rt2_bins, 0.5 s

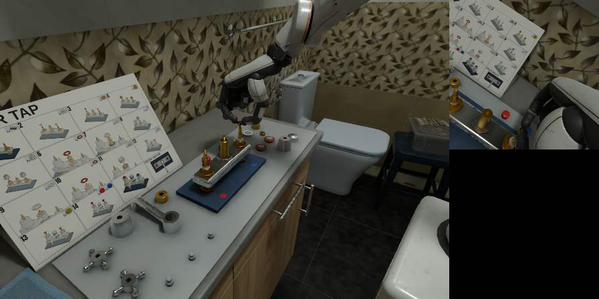R 620 20 142, -1 11 -99, 97 25 2, 3, tips 24 48 155, 26 81 157, 9 63 91, -15 60 82, -31 59 74. Base. Camera 192 515 453, 60 -61 -52, -72 -69 -2

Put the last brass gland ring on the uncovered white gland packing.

0 129 128 118 129 127 128 255 128 128 128 128 128 128 128 128 128 128 128 128 128 128 128 128 128 128
